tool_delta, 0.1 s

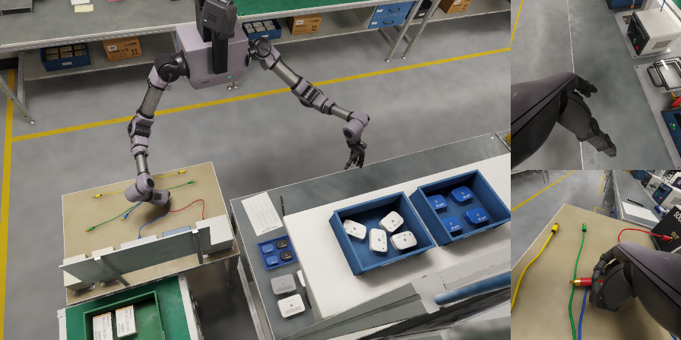R -346 1545 747, -14 95 28, 99 12 8, 0, tips 15 38 108, 21 51 109, 5 44 64, -12 42 56, -27 39 52. L 610 1336 857, -16 83 -53, -80 -43 -43, 96, tips 15 12 123, 26 -106 124, 5 -106 125, -16 -106 122, -40 -102 103. Base. Camera 1561, 8 85 52, 100 -9 0

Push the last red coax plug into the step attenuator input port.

R500499493499500503500t503516491i499485489m500501499r500500500l500501499 L500500500t500500500i500500500m500500500r500500500l500500500
